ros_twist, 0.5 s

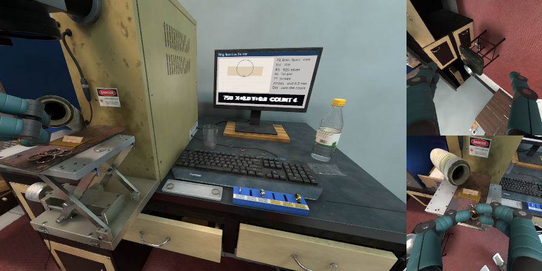R 475 32 974, 62 -48 -62, -55 -83 10, 10, tips 0 -15 130, 12 10 129, -12 15 131. L 94 322 613, 82 -8 -57, -41 61 -68, 126, tips 0 75 145, 12 -74 147, -12 -74 147. Base. Head -34 23. Camera 184 -52 1055, 76 -52 -39, -57 -82 0

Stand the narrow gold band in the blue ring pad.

right_twist: {linear: {x: -0.004, y: -0.067, z: 0.004}, angular: {x: 0.21, y: -0.01, z: 0.23}}
right_gripper: {position: 0.000}
right_thumb: {thumb_x: 0.000, thumb_y: 0.000, thumb_z: 0.000}
right_index: {index_x: 0.000, index_y: 0.000, index_z: 0.000}
right_middle: {middle_x: 0.000, middle_y: 0.000, middle_z: 0.000}
left_twist: {linear: {x: 0.000, y: 0.000, z: 0.000}, angular: {x: 0.00, y: 0.00, z: 0.00}}
left_gripper: {position: 0.126}
left_thumb: {thumb_x: 0.000, thumb_y: 0.000, thumb_z: 0.000}
left_index: {index_x: 0.000, index_y: 0.000, index_z: 0.000}
left_middle: {middle_x: 0.000, middle_y: 0.000, middle_z: 0.000}
cmd_vel: {linear: {x: 0.000, y: 0.000}, angular: {z: 0.000}}
head: {pan: 0.00, tilt: 0.00}
